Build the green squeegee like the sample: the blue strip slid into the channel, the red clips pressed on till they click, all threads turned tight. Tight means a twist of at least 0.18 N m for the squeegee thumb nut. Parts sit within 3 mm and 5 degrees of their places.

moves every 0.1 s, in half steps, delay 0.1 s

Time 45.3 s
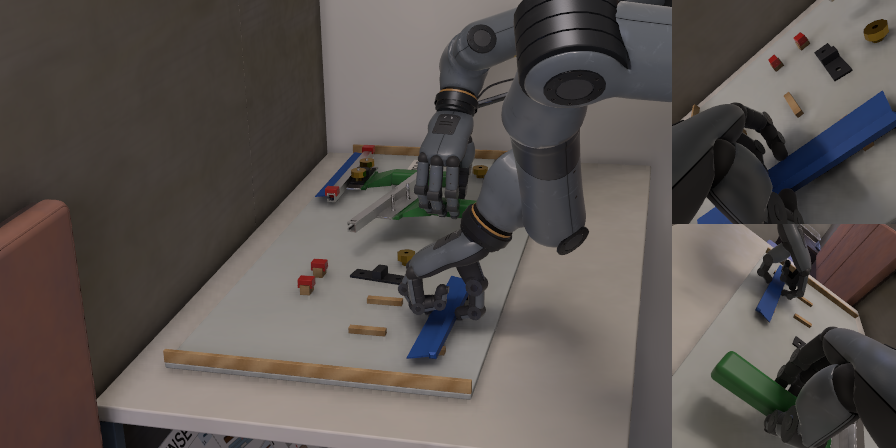C521 R538647643501600500455500411021t517527623i525565625m506565625r486565621e629570675 L527658573500600500596500470016t517477607i526432609m506456571r487460563e550555493

Li500505499m500500497r500500497
L500488500m500500497r500500497
L498468501e507474500
L482460510499500503500m500500497r500499498
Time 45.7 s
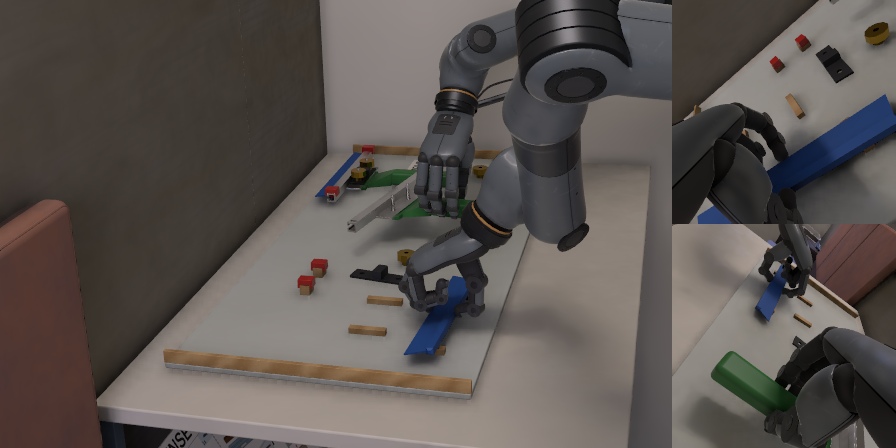C521 R538647643502600500455501411021t517527623i525565625m506565625r486565621e629570675 L526655573500600500596500471015t517476607i526433609m506456567r487460559e550552493

L461466524501500504500
L437478539502498506500
L418488547503498508500e494508541
L410494552506498508500e494514548
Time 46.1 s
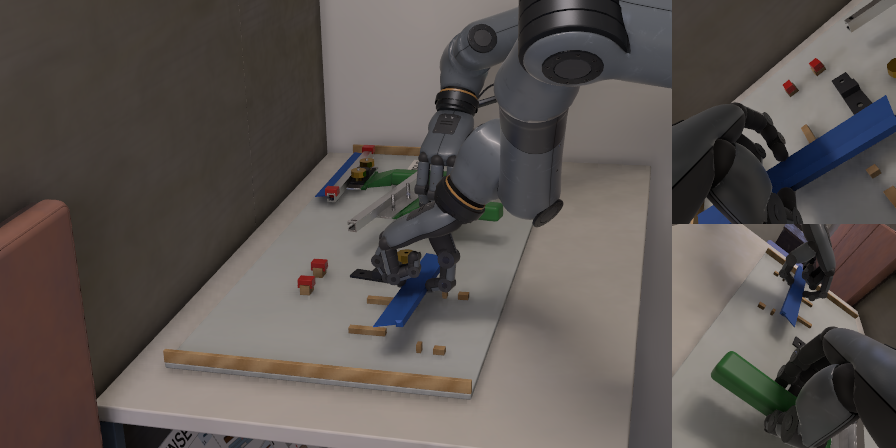C521 R538646643501600500455500411021t517527623i525565625m506565625r486565621e629570675 L516650579497600501596503472015t517476607i526433609m506456565r487459558e550551496

Rr501490496 L408492554506498508500e495520552
L413494550503498508500e496524551
L420494550502498506500e499526554
L432498547502498503500e501528550
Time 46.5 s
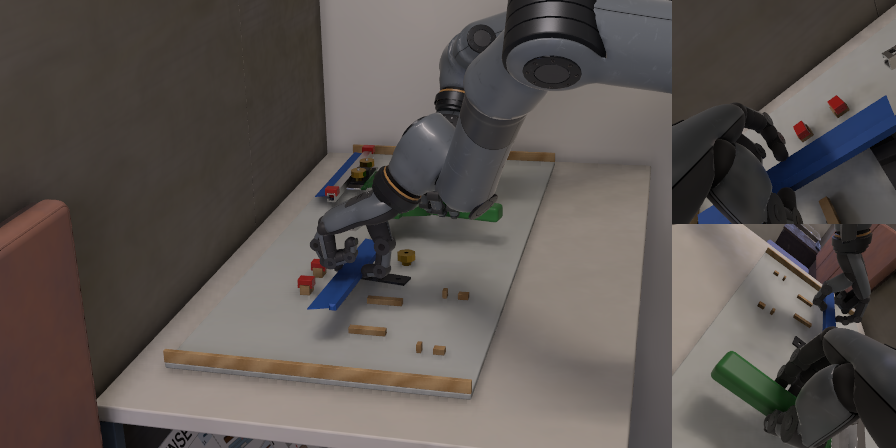C521 R538647643501600500455501411021t517527623i525565625m506565624r486565621e629570675 L494648592492600503596509473015t517476607i526433609m506456565r487459558e549556510

Rr501492497 L444498539502500503500e501530543
L462500526e503520532
hold
L498498501
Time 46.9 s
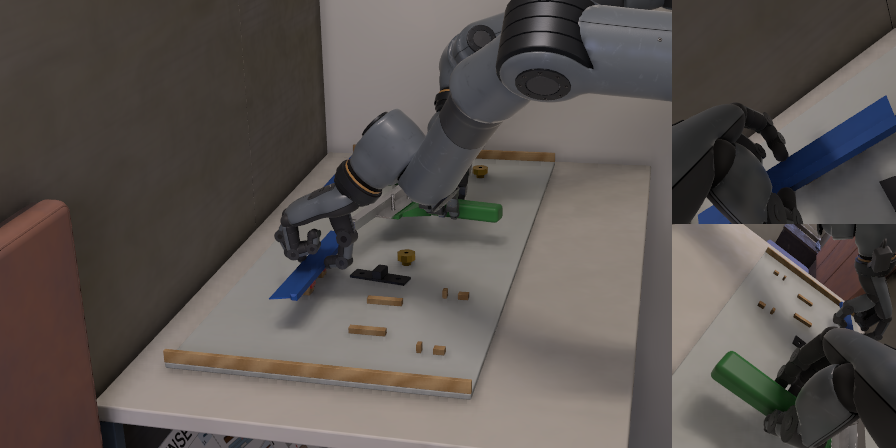C521 R538647644502600500455501411021t517527623i525565625m506565624r486565621e629570675 L485648598491600504596510473015t517476607i526433609m506456565r487459558e549560517

hold
hold
L500502507503500501500
L500502514506500501500
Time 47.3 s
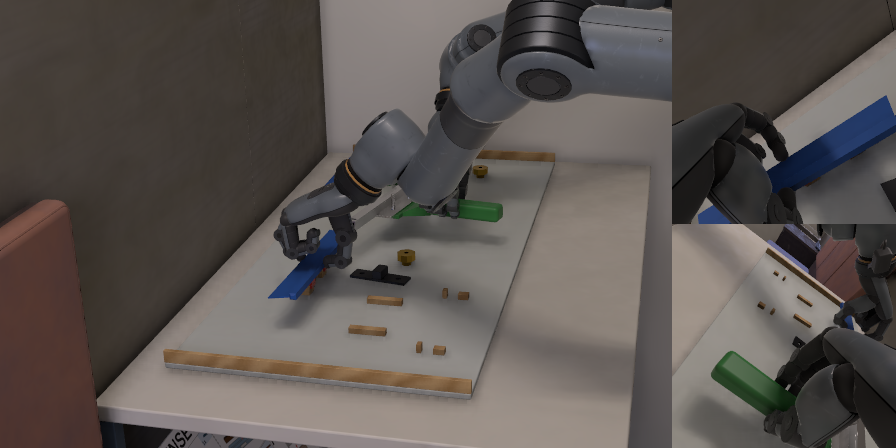C521 R538647643501600500455500411021t517527623i525565625m506565624r486565621e629570675 L485648599490599505596511474015t517476607i526433609m506456565r487459558e549560517

L501502519507502503500
L501502516506502501500
hold
hold
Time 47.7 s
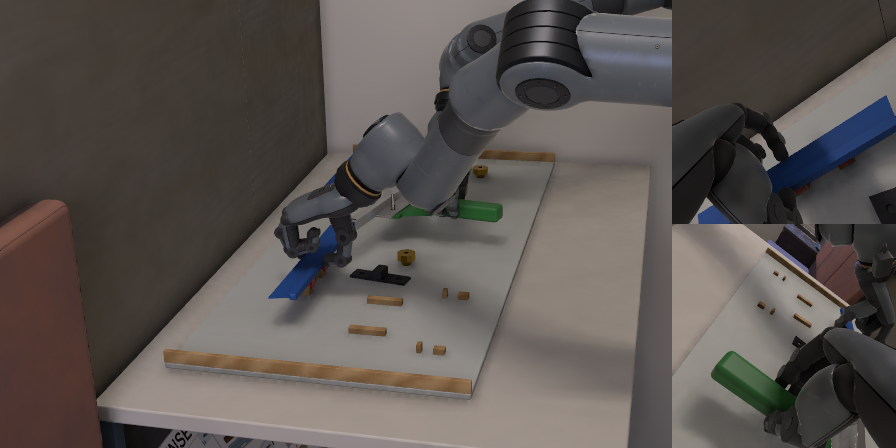C521 R538647643501600500455500411021t517527623i525565625m506565624r486565621e629570675 L485649602490599509596512473015t517476607i526433609m506456565r487459558e549562518

L501498502
hold
hold
Rt508550472i497465482 L499494498499502498500
L499490498495506496500t502499500i500505498r500499500
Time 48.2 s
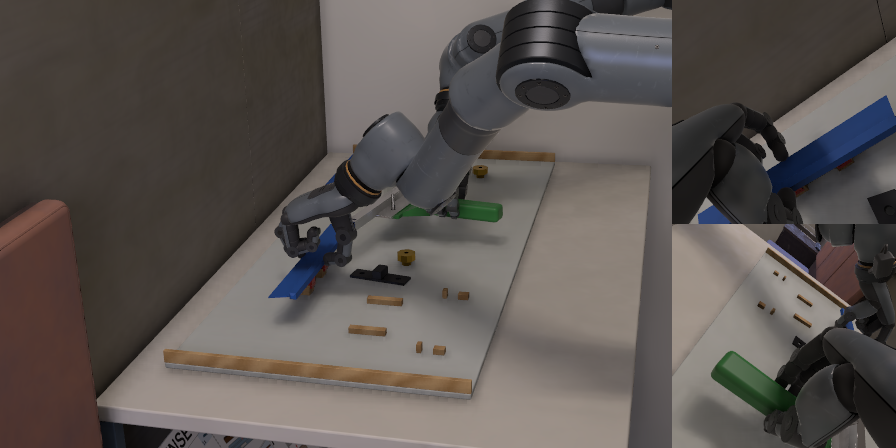C521 R538647643501600500455500411021t517527623i525565625m506565624r486565621e629570675 L485649602490599508595512473015t517476607i526433609m506456565r487459558e549562518

L499488498495506496500
L501490497495504496500
hold
L500498500
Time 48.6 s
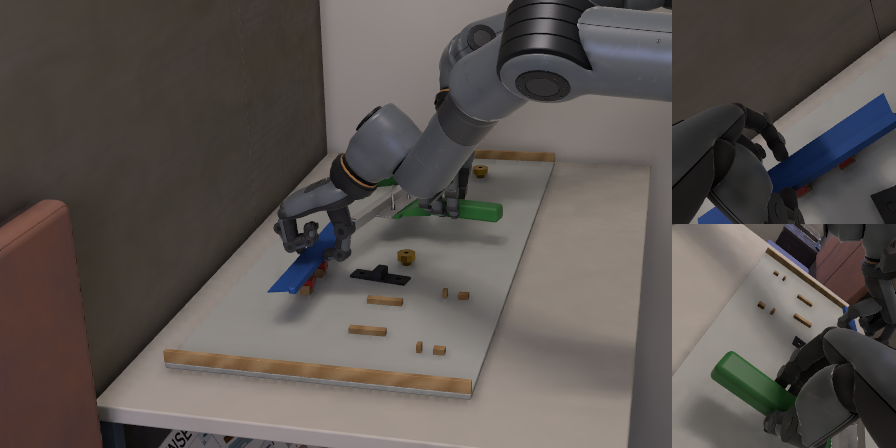C521 R538647643501600500455500411021t517527624i525564625m506565624r486565621e629570675 L485647602493600505595508469015t518476608i526433609m506456565r487458558e550560519

hold
hold
L503496501494502499500
L504492502490506500500
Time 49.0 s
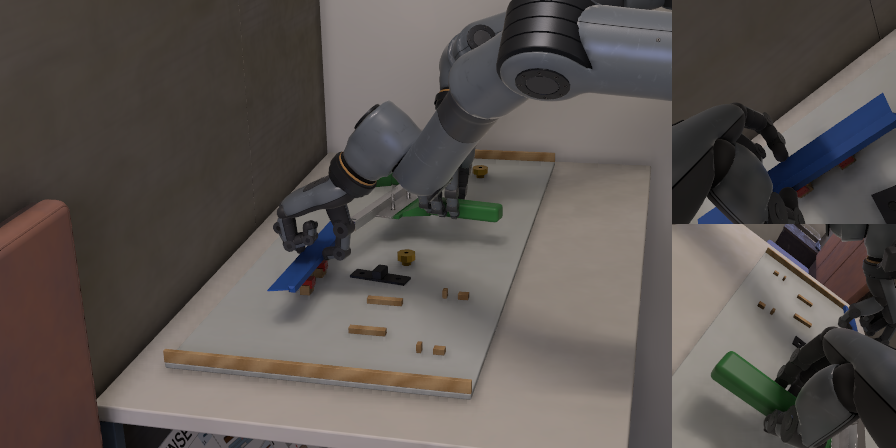C521 R538647643502600500455501411021t517527624i525564625m506565624r486565621e629570675 L485647602494600503595507468015t518476608i526433609m506456565r487458558e550560520

L505492504
L505498507
L505502507
L502502503
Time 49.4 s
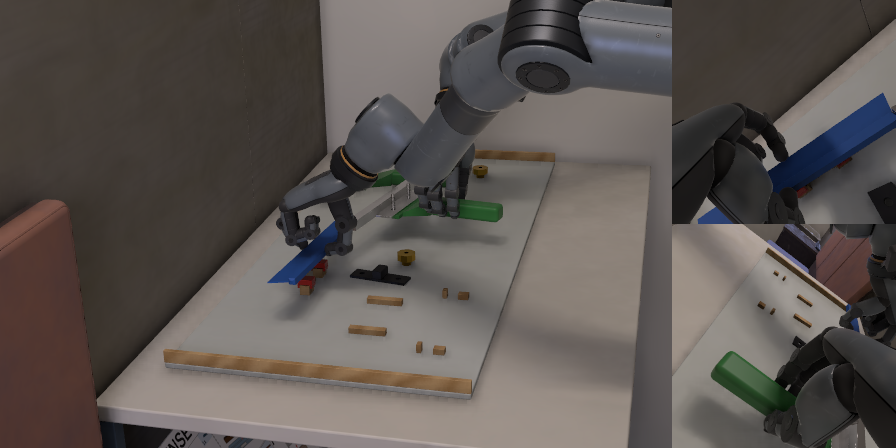C521 R538647643501600500455500411021t517527624i525564625m506565624r486565621e629570675 L486646603494600501594506466015t518476608i526433609m506456565r487458558e551559521

L502502503
L504502502
L503502501
hold
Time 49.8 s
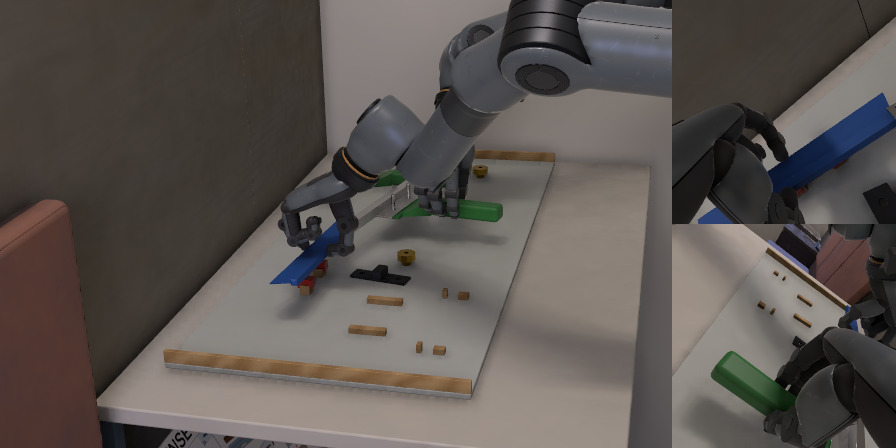C521 R538647643502600500455501411021t517527624i525564625m506565624r486565621e629570675 L486647604494600501594506466015t518476608i526433609m506456565r487458558e551560522

hold
L496500508501508497500t500498499
L490500517501518497500
L490500521501520497500e504506517
L495500525502516499500
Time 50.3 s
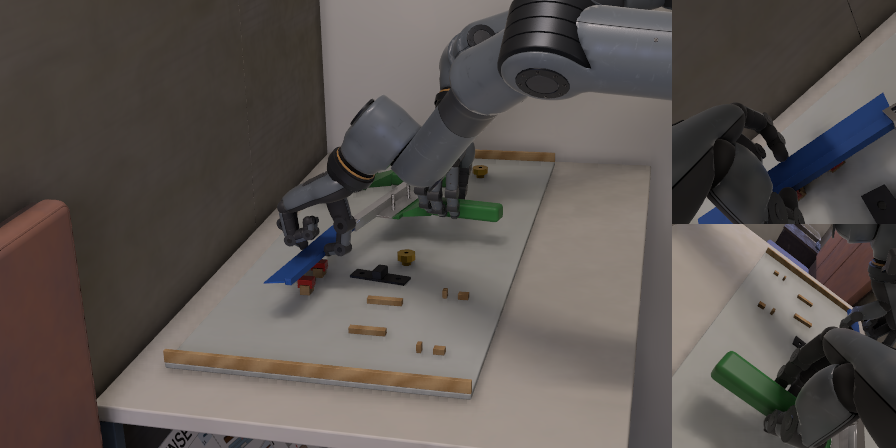C521 R538647643502600500455501411021t517527624i525564625m506565624r486565621e629570675 L485647606495600501591505458015t518476608i526433609m506456565r487458558e551561524

L507498532500510500500
L519498538
L524500542
L525500543
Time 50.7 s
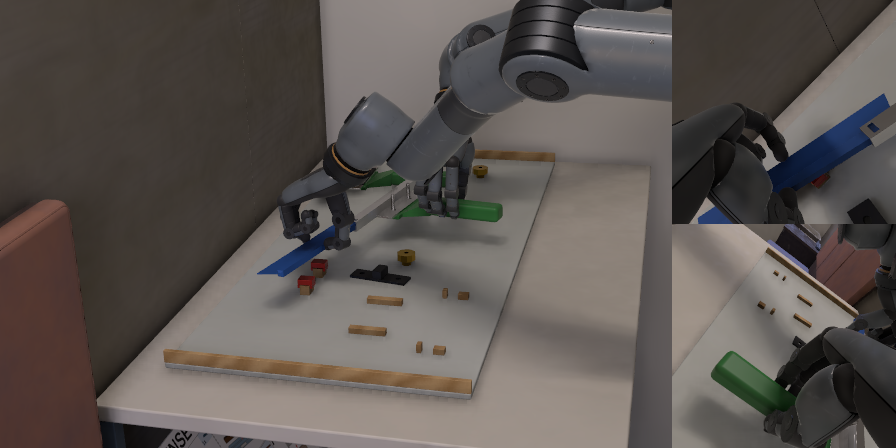C521 R538647643502600500455501411021t517527624i525564625m506565624r486565621e629570675 L487647614496600501588504453015t518476608i526433609m506456565r487458558e553564529

L525500543
L525500543e516508537
L524500542
L521498537
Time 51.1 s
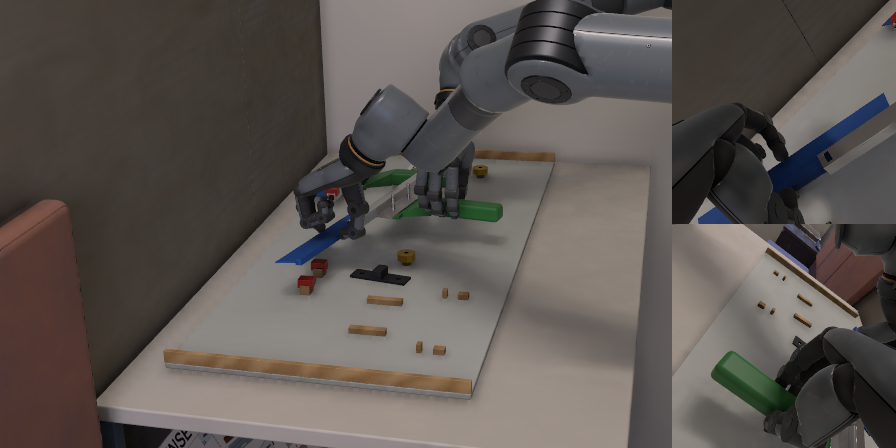C521 R538647643502600500455501411021t517527624i525564625m506565624r486565621e629570675 L493647623496600501588504453015t518476608i526433609m506456565r487458558e556566537

L514498520
hold
hold
Rt507550472 L499500498
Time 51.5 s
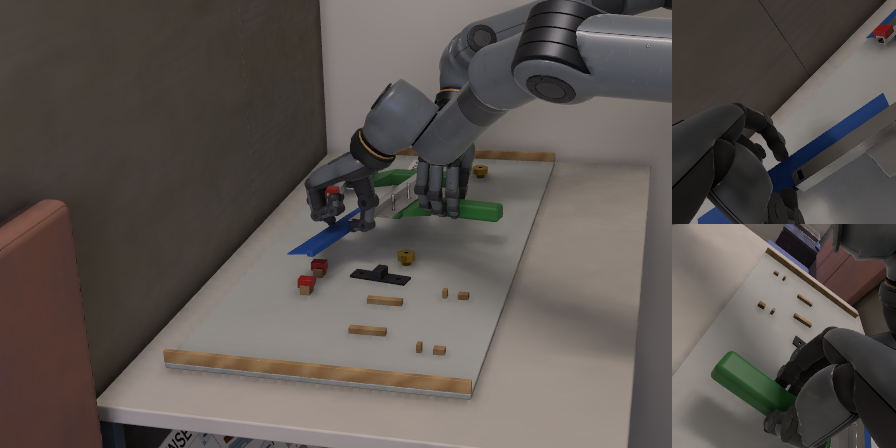C521 R538647643502600500455500411021t517527624i525564625m506565624r486565621e629570675 L495647627496600501588504453015t518476608i526433609m506456565r487458558e557567539

hold
Lt500499499i500504498
Lt500499500i500501500
Lt500501500i500499500
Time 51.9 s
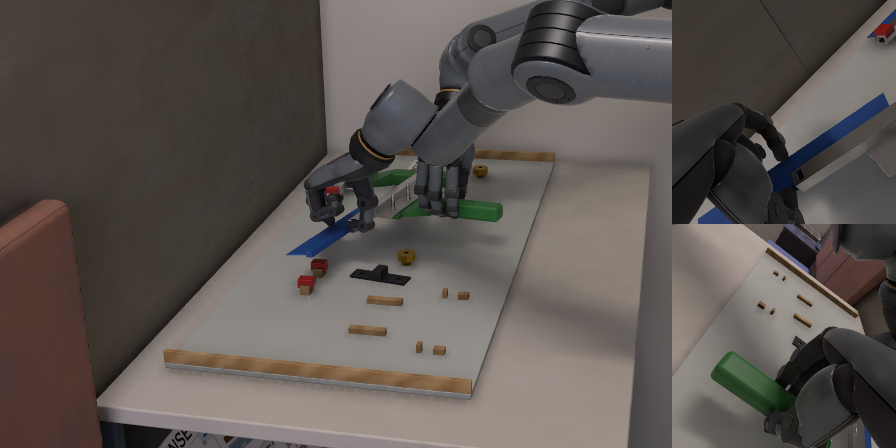C521 R538647643502600500455500411021t517527623i525564625m506565624r486565621e629570675 L495647627496600501588504453015t518476608i526433609m506456565r487458558e557567539

Lt500502500i500498500
Lt500503500i500498500
Lt500503500i500497500
Lt500505500i501494500m500500502r500500501
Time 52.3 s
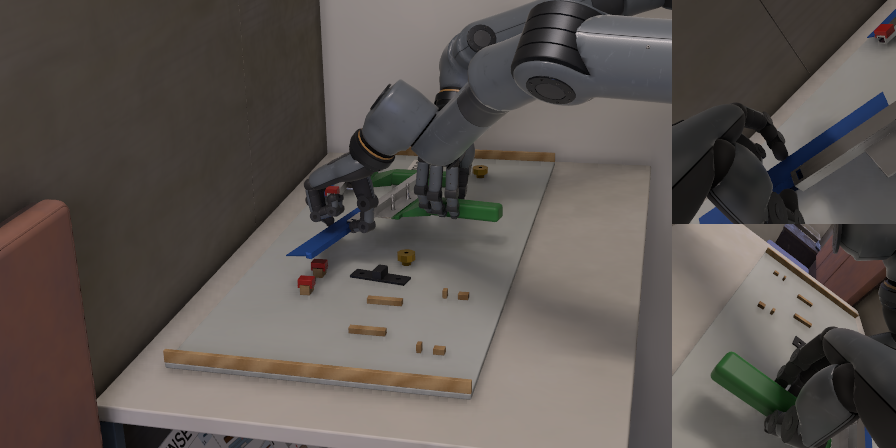C521 R538647643502600500455501411021t516527623i525564625m506565624r486565621e629570675 L495647627496600501588504453019t518479608i526431609m506456565r487458558e557567539

Lt500507500i501491499m500500505r500501505
Lt500505500m500500506r500502506
Li500496500m500500506r500501505
L498498494m500500505r500500504
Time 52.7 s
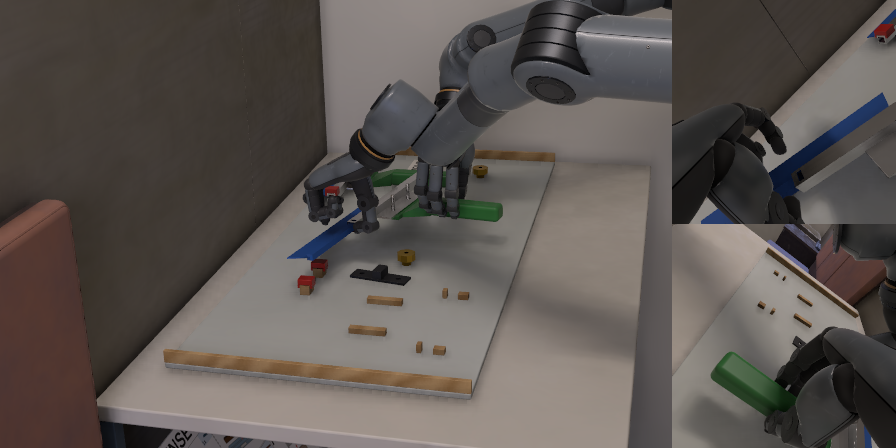C521 R538647643502600500455501411021t516527623i525564625m506565624r486565621e629570675 L495647627496600501588504453029t518485608i527422609m506456570r487460563e557567539

L485498471r500500503
L469498441m500500502
L455498417e475476439
L449498404e476476434
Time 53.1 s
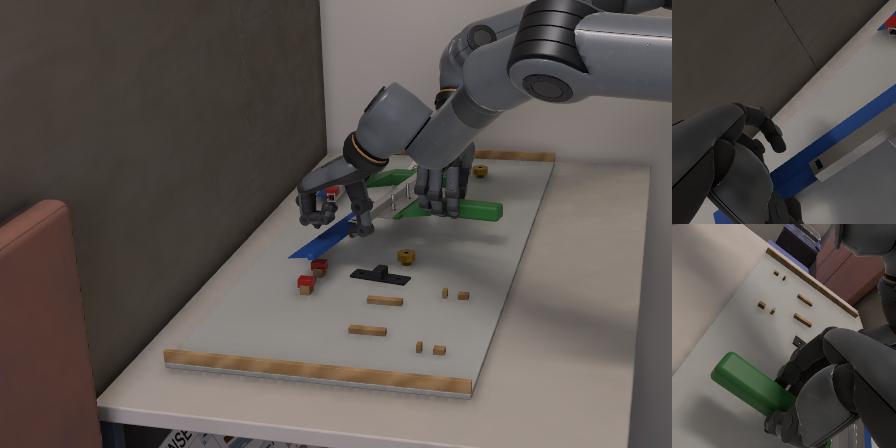C521 R538647644502600500455500411021t516527623i525564625m506565624r486565621e629570675 L490647619496600501588504453030t518485608i527422609m506456574r487460566e553564530

L448496400e478480433
L453498404e483484434
L472504417e489484442
L496512435
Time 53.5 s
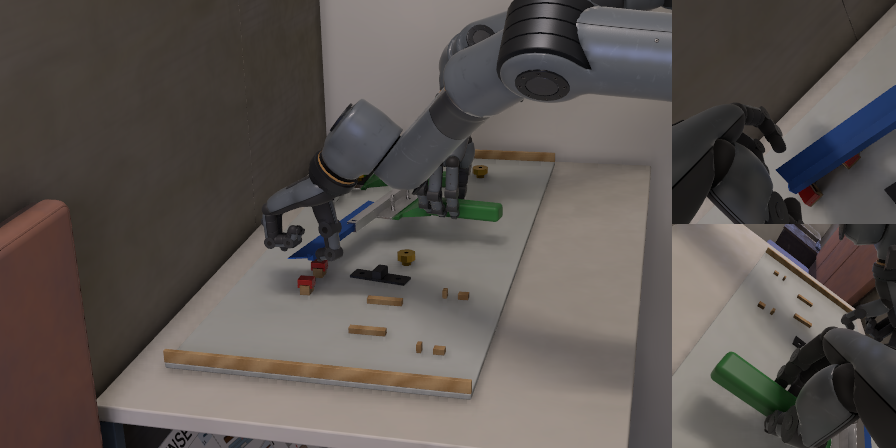C521 R538647643502600500455501411021t516527623i525564625m506565624r486565621e628570675 L479647597496600502588505453030t518485608i527422609m506456575r487460567e549560516

L517514469
L526512499
L525506519
L519502528
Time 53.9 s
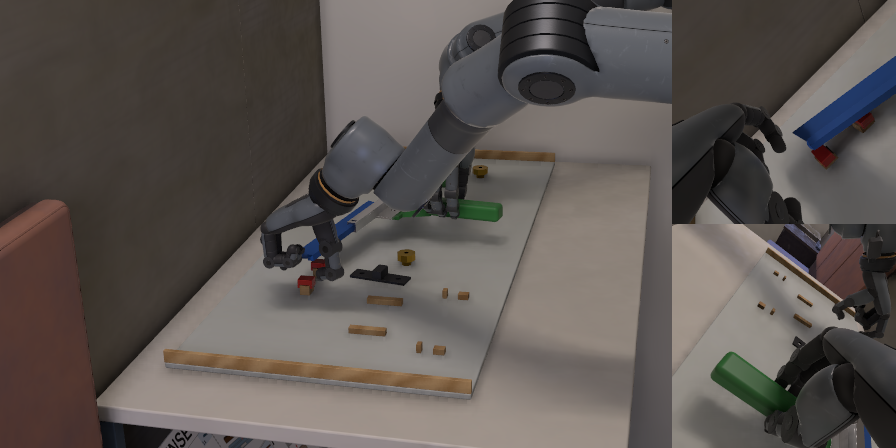C521 R538647643502600500455501411021t516527623i525564625m506565624r486565621e628570675 L483649592496600502588504453030t518485608i527422609m506456575r487460567e549559512

L519502535
L522500539
Rt508550473i497465481 L527500547e508500536
L530500554
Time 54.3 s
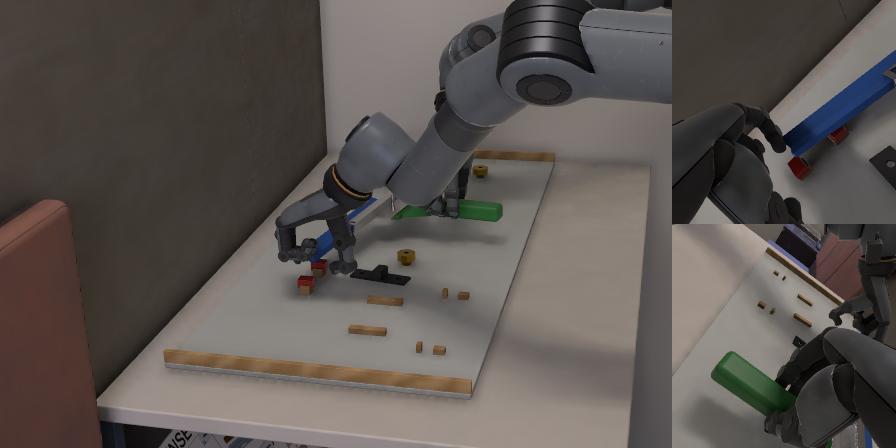C521 R538647643502600500455501411021t516527623i525564625m506565624r486565621e629570675 L487650600496600502588504453030t518485608i527422609m506456575r487460567e550560518

L531500556
L530500554
L530500554i500501500
L529500553
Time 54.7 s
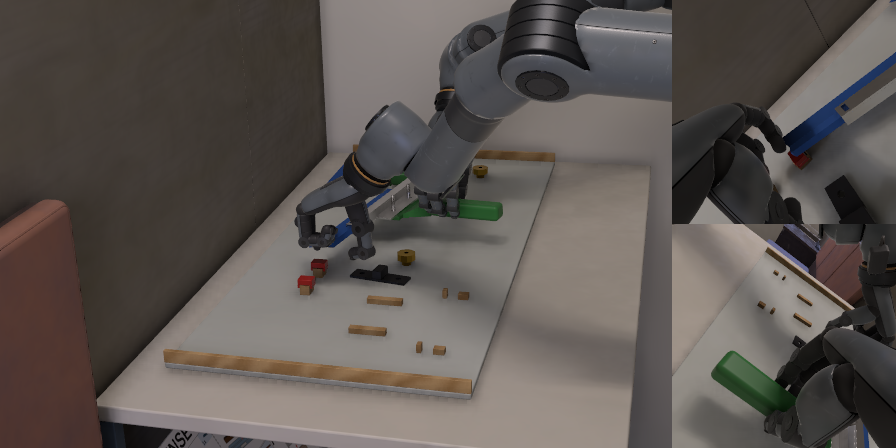C521 R538647644502600500454501411021t517527624i525564625m506565624r486565620e629570675 L494650613496600501588504453030t518485608i527422609m506456575r487460567e552563527

L528500551i500500499e517506542
L525502543
L514500524
hold
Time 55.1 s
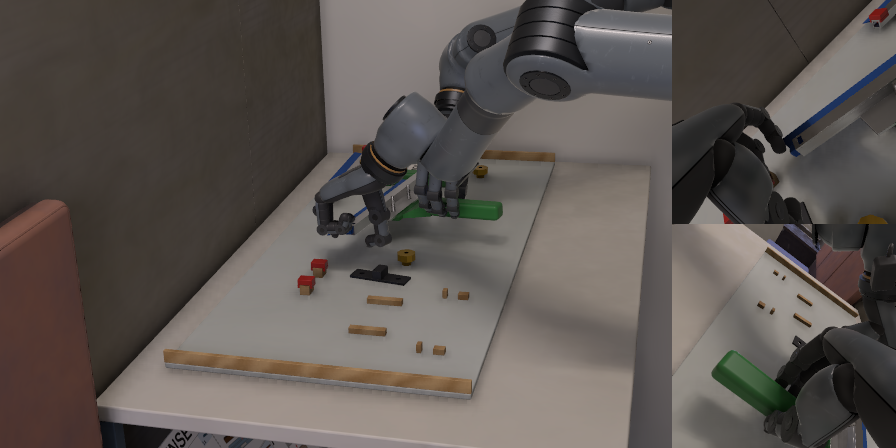C521 R538647644502600500454501411021t517527624i525564624m506565624r486565620e629570675 L500650623496600501588504453029t518485608i527422608m506456575r487460567e555564534

hold
Li500499501
hold
L502498503
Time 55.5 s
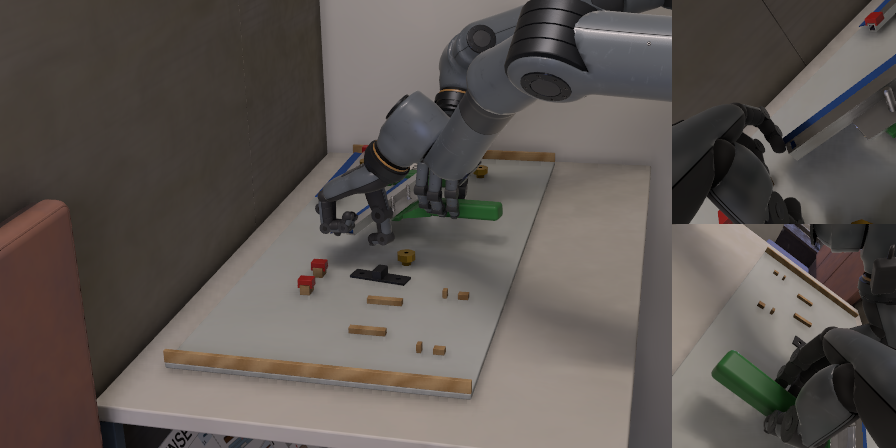C521 R538647643502600500454501411021t517527624i525564624m506565624r486564620e629570675 L499650623496600502588504453029t518485608i527422609m506456575r487460567e554564534

L506498508
L507500510
L507500510
L505500507
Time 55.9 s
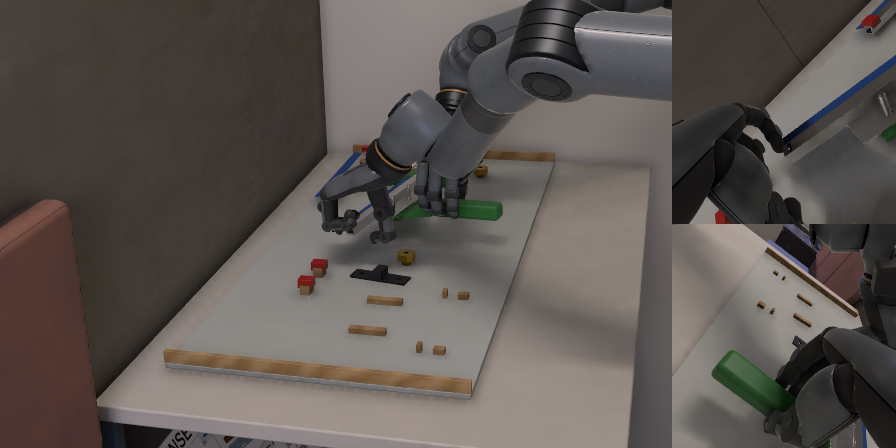C521 R538647643502600500454501411021t517527624i525564624m506565624r486564620e629570675 L500650624496600501588504453030t518485608i527422609m506456575r487460567e555565535

L502498503
hold
hold
hold
hold
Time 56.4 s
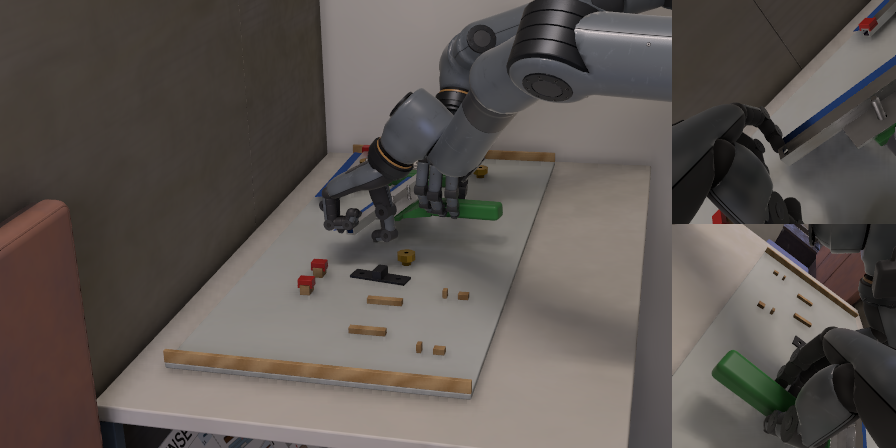C521 R538647643502600500454501411021t517527624i525564624m506565624r486564620e629570675 L501650625496600501588504453030t518485608i527422609m506456575r487460567e555565535

L501500502
hold
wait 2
L493494486
R500500500 L489486474
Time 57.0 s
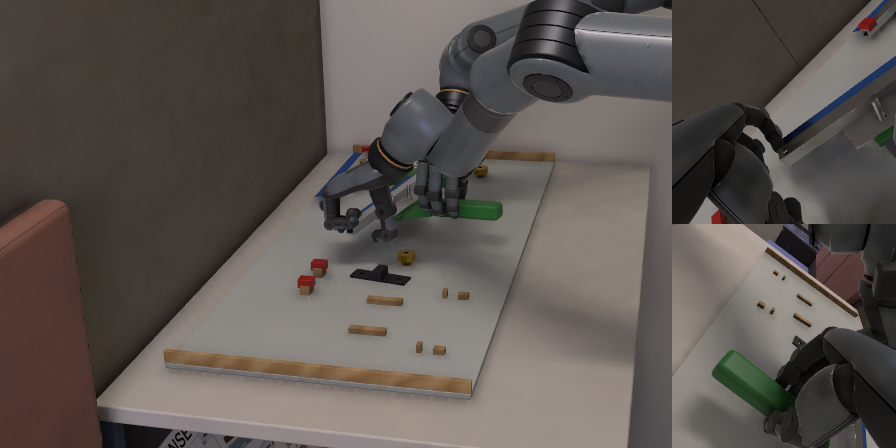C521 R538647644502600500454501411021t517527624i525564624m506565624r486564620e629570675 L501650625496600501588504453030t518485608i527422609m506456575r487460567e555565535

R500512500 L501468477
R502524499 L523454484499500498500
R502530499 L555454481498500497500e500438471
R500530500 L578460476498500494500
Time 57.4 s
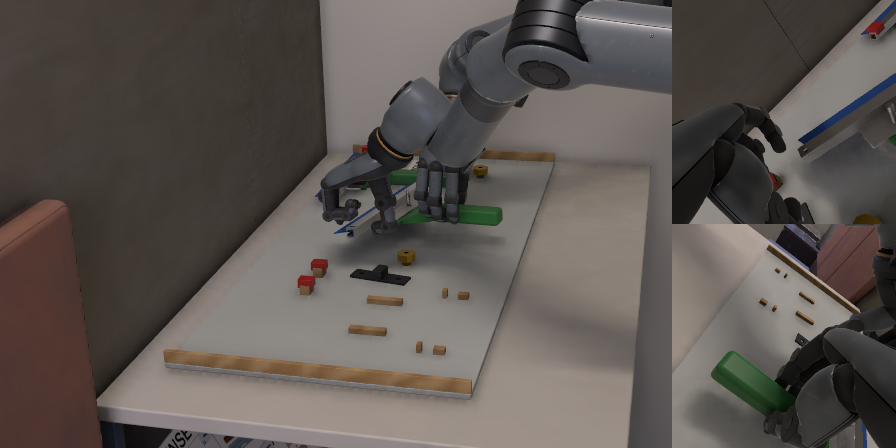C521 R538651643502600500455501411021t517527624i525564624m506564624r486564620e628573674 L503643621496600501588504453030t518485608i527422609m506456575r487460567e554555529

R502528499501500502500 L571470476498500494500
R500524500 L552480481497500495500
R499516498 L526490489498500497500
L509498499
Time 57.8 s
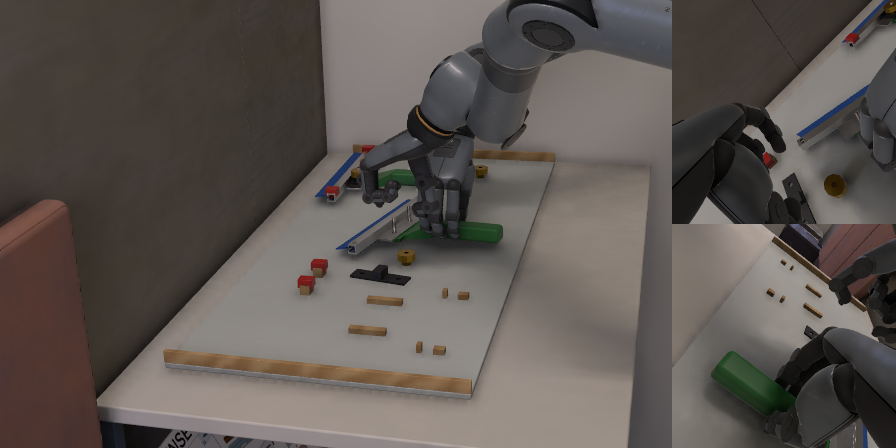C521 R538657643501600500455501411021t517527624i525564624m506564624r486564620e627575674 L517637616499600500588501453030t518485608i527422609m506456575r487460567e553548523

Ri497465481r500494498 L501500502
hold
Rt505541482i498472487m500488495r500495499
R500500500t501515497i499490497m500496499r500498500
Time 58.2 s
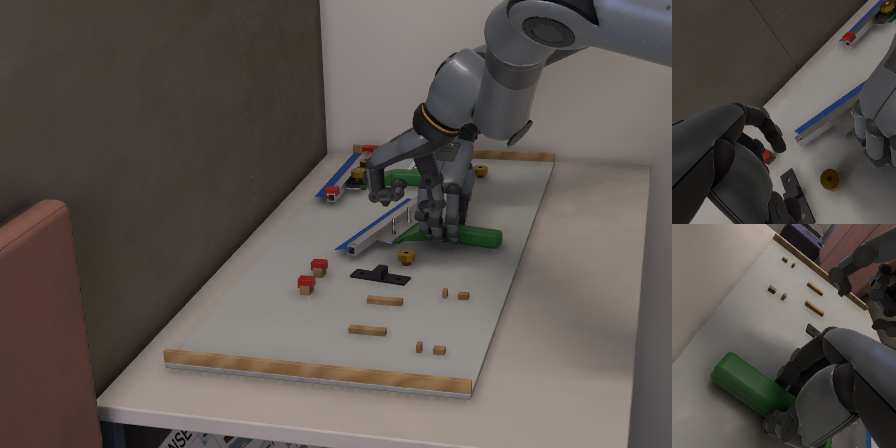C521 R538657643501600500455501411021t517526624i525564624m506564624r486564620e627575674 L517637616500600500588500453030t518485608i527422609m506456575r487460567e553548523

Rt500499500i500501500m500501500r500501500
Rt500499500m500501500
Rt500499500i500502500m500502500r500502500
Rt500499500i500502500m500502500r500502500
Rt500495499i501505500m500506500r499506500
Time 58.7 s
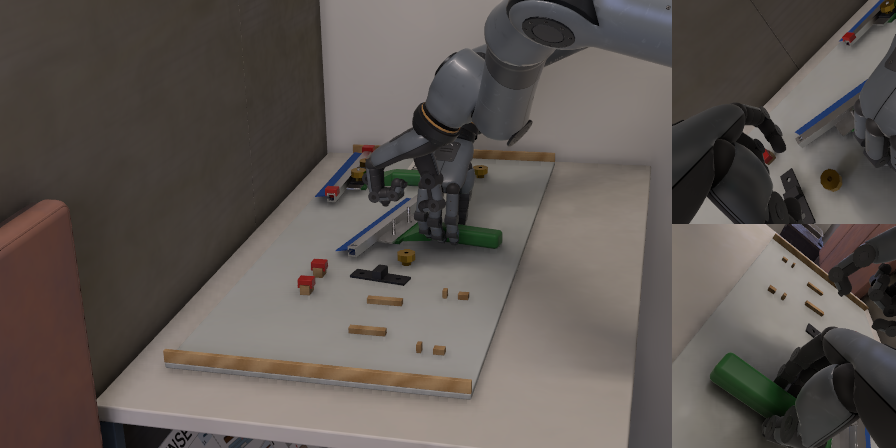C521 R538657643501600500455501411027t517523624i525567625m506567625r486566620e627575674 L517637616500600500588500453030t518485608i527422609m506456575r487460567e554548523

Rt500491499i501511500m500511500r499511500
Rr499511501
Rt500496500i501506500m500505500r499506501
hold
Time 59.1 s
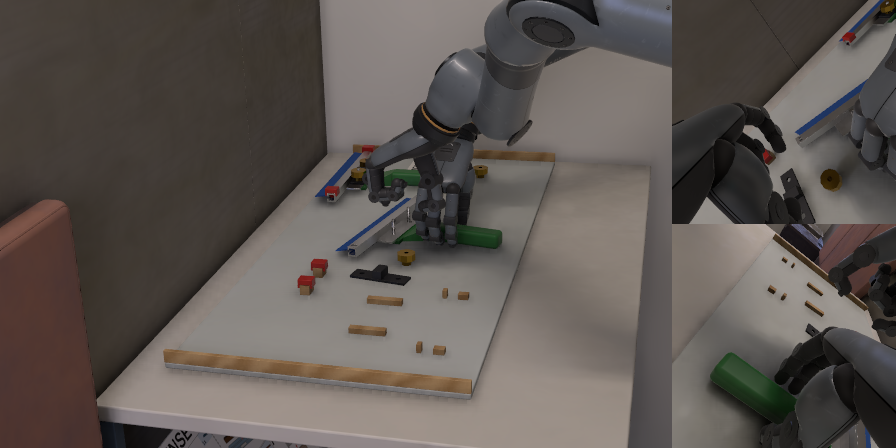C521 R538657643501600500455501411046t517515623i526577625m506577625r485578621e627575674 L517637616500600500588500453030t518485608i527422609m506456575r487460567e554548523

Rt500501500
R500496500
R500482500
R500464500t500501500
R502454499
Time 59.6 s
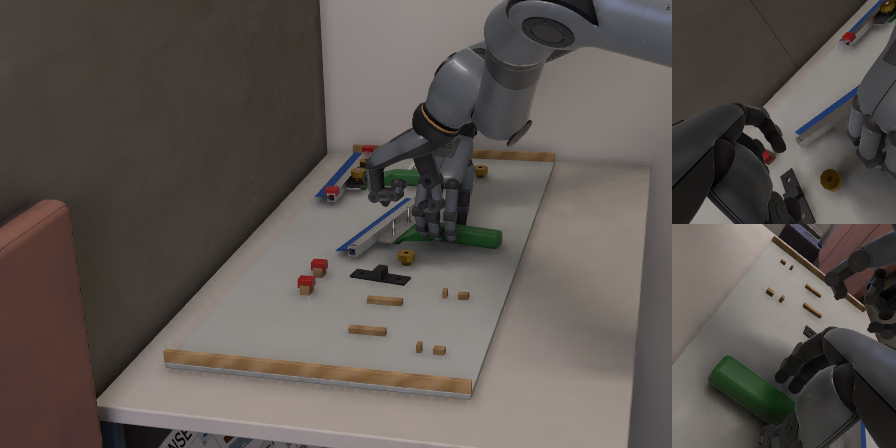C521 R538653644501600500455501411045t517516623i526577625m506577625r485577621e628574674 L517637616500600500588500453030t518485608i527422609m506456575r487460567e554548523

R502452499
R500456500e506474501
R500466500
R500482500
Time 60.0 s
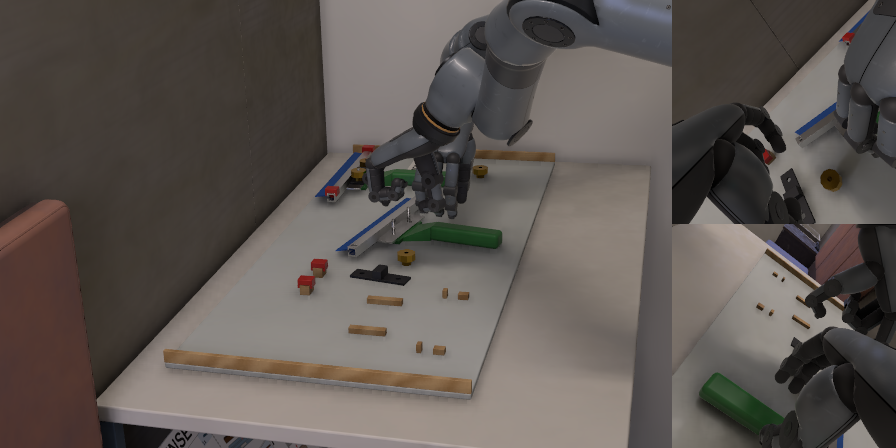C521 R538644643501600500455501411044t517516623i526577625m506577625r485577621e629570675 L517637616500600500588500453030t518485608i527422609m506456575r487460567e553548523

R502494499
hold
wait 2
Rt500497501i500504501m500496498r500499499
Rt500488502i501513502m500483488r501486494
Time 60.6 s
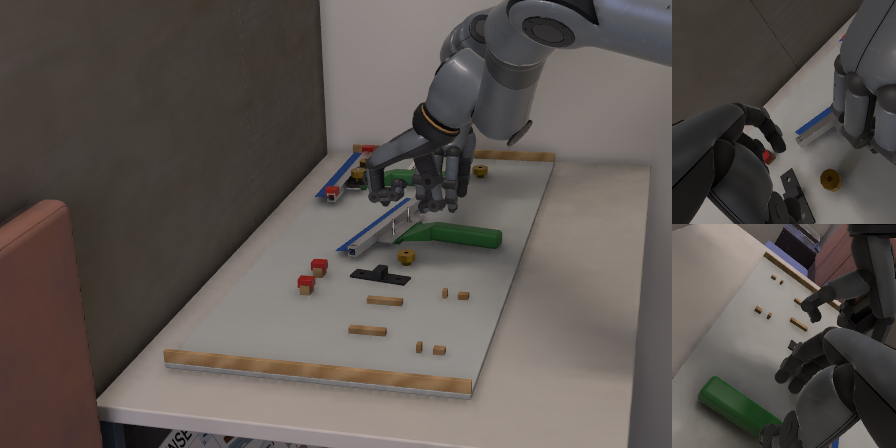C521 R538643643501600500455501411044t517516624i526578625m506576624r485577621e629569675 L517637616500600500588500453030t518485608i527422609m506456575r487460567e553548523

Rt500478500i502522500m500470470r502468476
R500500500t500475498i502523498m500472461r502465457
Rt500482497m500484467r501479455
Ri501507498m500498482r500493470
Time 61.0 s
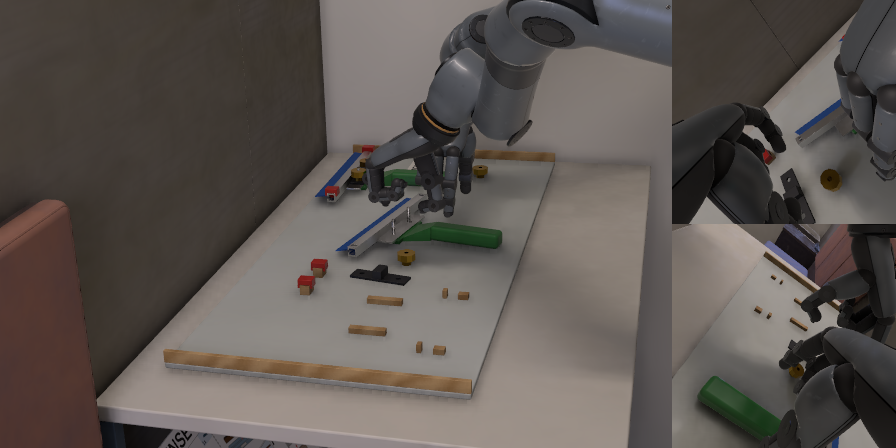C521 R538643643501600500455501411066t516491623i529603624m506544585r487540580e629569675 L517637616500600500588500453030t518485608i527422609m506456575r487460567e553548523

Rm500498492
Rm500500495r500500496
R496500498500504500500t501502501i500498501m500499496 L501500494
R483500485500518500500t500507502i499494500 L505500472
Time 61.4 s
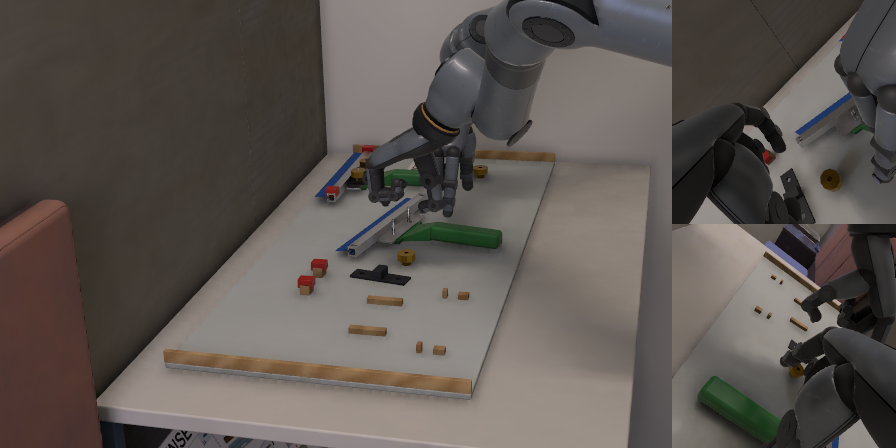C521 R538643643501600500454500411068t517488622i529601625m506544576r487540567e629569675 L517637616500600500588500453030t518485608i527422609m506456575r487460567e553548523

R465500471502536499500t500511502i499490500r500500499 L509500446e495480455
R449500457502550499500t500510501i499490499 L511498417e495474433
R441500453500558500500t500512500i499490500 L514500400e495476416
R439500450500562500500t500510500i499489500 L516500397e499482411
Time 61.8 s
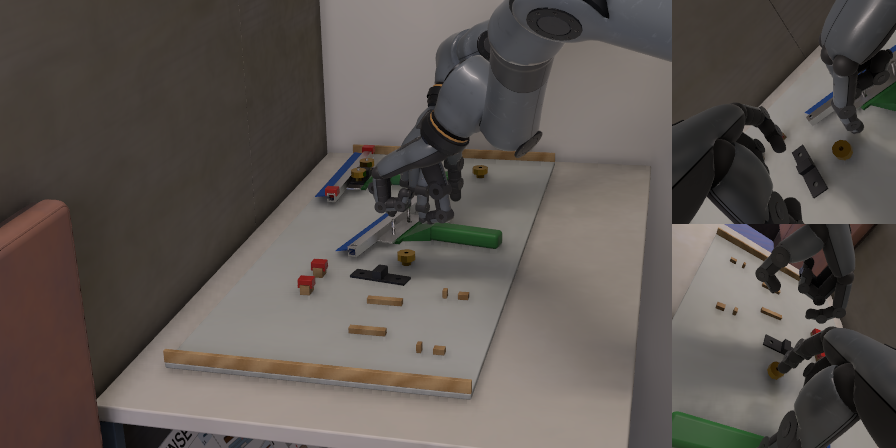C521 R529643637502600500430502428052t517499624i528590625m506544575r487540567e627567674 L519637603499600500588501453030t518485608i527422609m506456575r487460567e553545514

R440500452500562500500t500510500i499488500 L516500397e505486409
R440500452499560503500t500511500i499489500 L515500398e511488407
R438500448499562503500t500509500 L516500397e518492403
R436500449501564502500t500508500i500495500 L516502397
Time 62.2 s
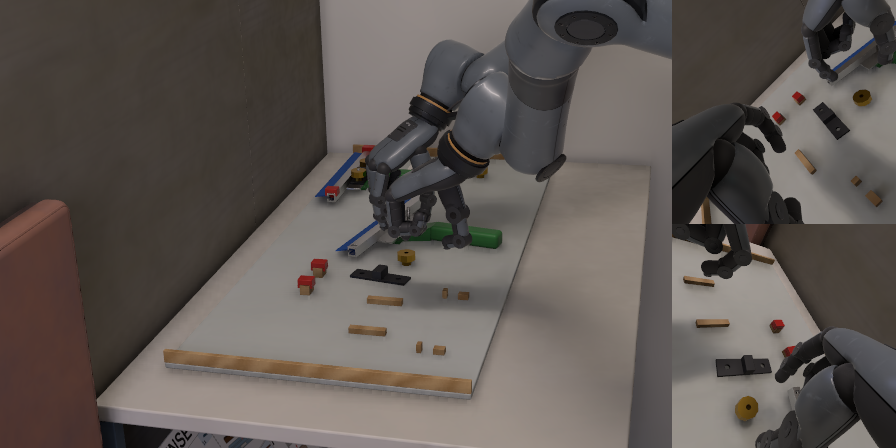C521 R514643625502600499404502473030t517513624i526576625m506544575r487540567e614566667 L523636577499600501588501453030t518485608i527422609m506456575r487460567e555541487

R436502449501564502500t500508500i500496500 L515502402e528514400
R436502449501564502500t500501499i499494499 L512502422e527518416
R437500451501562502500t501518496i498477494m500500498r500500498 L509500446
R437500454501562502500t500502500i500499500m500501500r500500501 L505500472
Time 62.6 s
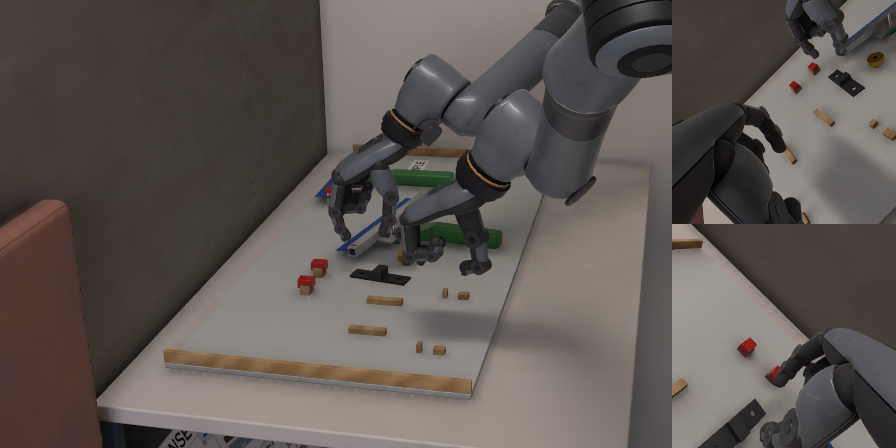C521 R500643613501600499402501520018t517520623i525566624m506544575r487540566e599572655 L526637559499600500588501453030t518485608i527422609m506456575r487460567e561544469

R438504455501562502500t501512498i500492498m500500499r500500499
R452506465503548501500t499494502i501512503m500500501r500500501
R470510474503532501500
R486506487501518502500
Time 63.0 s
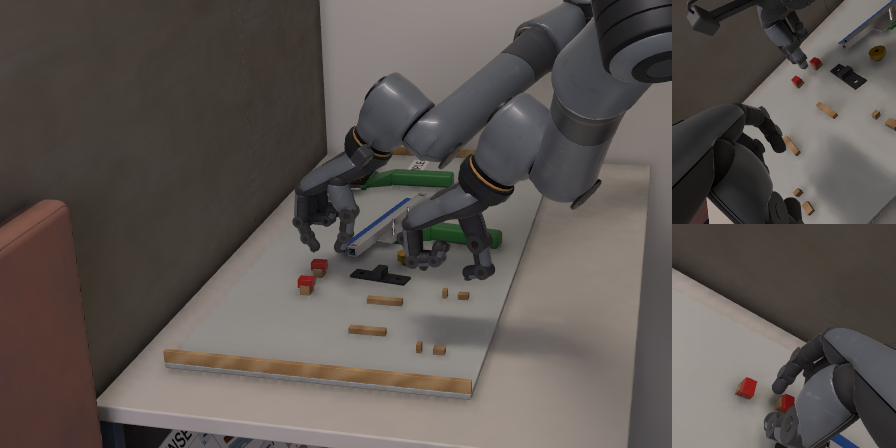C521 R489645605501600499416501554016t517524624i525568625m506544575r487540566e588577638 L526637558500600500588500453030t518485608i527422609m506456575r487460567e561544468

Rt500497500
hold
hold
R483512497
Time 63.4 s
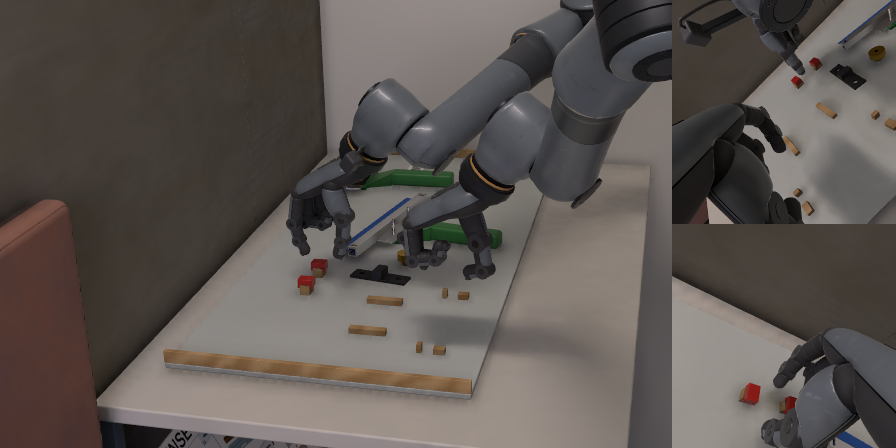C521 R489645605500600500417500556020t517521624i526571625m506544575r487540567e587578637 L526637559500600500588500453030t518485608i527422609m506456575r487460567e561544468

R468526493
R473532492
R482532495
R492530498
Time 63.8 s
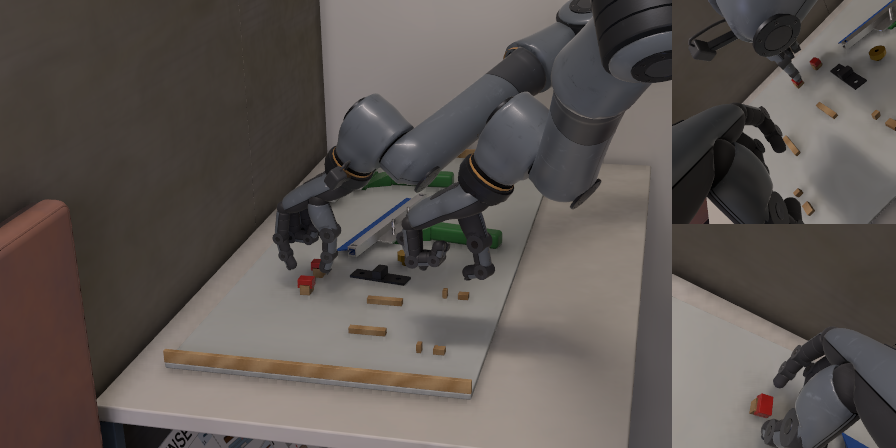C521 R483651604500600500417501556020t517521624i526571625m506544575r487540567e585582629 L526637558500600500588500453030t518485608i527422609m506456575r487460567e561544468

R498526501
R501514502
hold
hold
